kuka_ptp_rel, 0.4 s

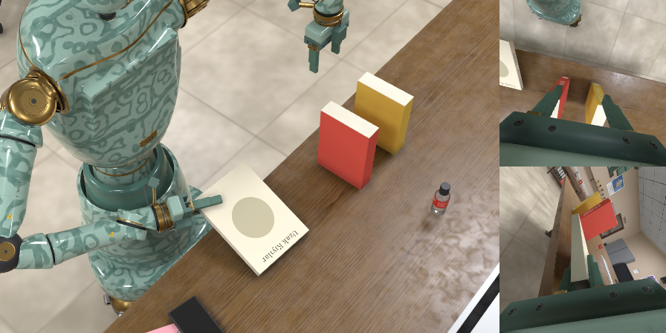R joints 57 54 -90 120 -82 -15 -115, 437 -39 73, 44 89 -14, 32 -1 95, 18. L joints 147 65 -121 110 148 -115 79, 457 347 274, 0 0 -100, 0 100 0, 75. Torso joints 228. Camera 1142 -648 1388, -43 44 -79, 75 66 -4

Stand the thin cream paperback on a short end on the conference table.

R: PTP_REL {A1 18.28, A2 1.09, A3 -5.32, A4 0.33, A5 26.15, A6 10.49, A7 -3.01}
R: GRIP(0.0)
L: PTP_REL {A1 0.05, A2 0.05, A3 -0.01, A4 0.14, A5 -0.01, A6 0.00, A7 0.10}
